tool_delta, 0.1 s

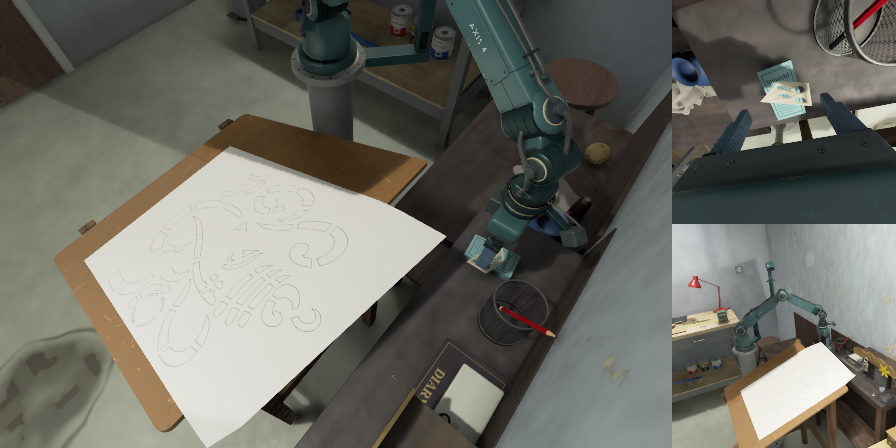R 261 613 335, 0 100 0, -65 0 -76, 96. Camera 1478, -4 85 53, 100 5 0

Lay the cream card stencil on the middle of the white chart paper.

R500500510500500500495
